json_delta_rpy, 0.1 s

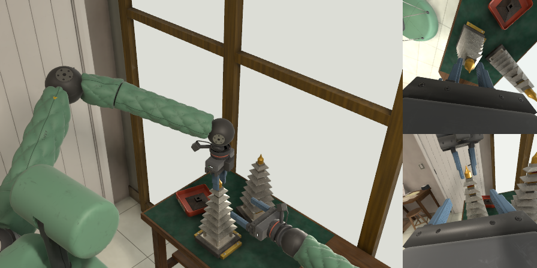R 703 -124 245, 28 96 0, 96 -28 0, 88. L 738 -11 281, 0 0 -100, 100 -5 0, 33. Camera -350 -586 1314, 71 42 -56, 51 -86 -1

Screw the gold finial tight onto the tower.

{"right": {"position": {"x": 0.0, "y": -0.1, "z": 0.0}}, "left": {"position": {"x": -0.3, "y": 0.2, "z": 0.6}, "grip": 0.00}}
